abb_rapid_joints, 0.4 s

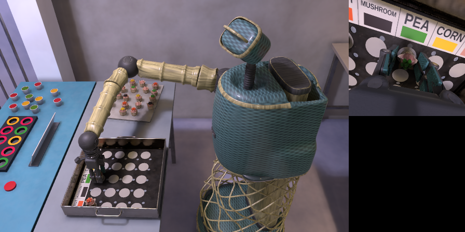R joints 99 25 74 93 97 77 -100, 779 12 32, 1 1 -100, -24 -97 -1, 52. Torso joints 547. Base. Camera 530 1080 1261, -10 -75 -65, -98 18 -5
MoveAbsJ [98.6,24.5,74.5,92.6,97.2,77.2,-99.7], vmax, fine, tool0;
g_MoveTo 51.8;
Set_torso [547.3];
Set_base [0.0,0.0,0.0];

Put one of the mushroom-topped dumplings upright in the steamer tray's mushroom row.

MoveAbsJ [99.4,24.6,74.8,92.7,97.8,77.8,-99.8], vmax, fine, tool0;
g_MoveTo 51.5;
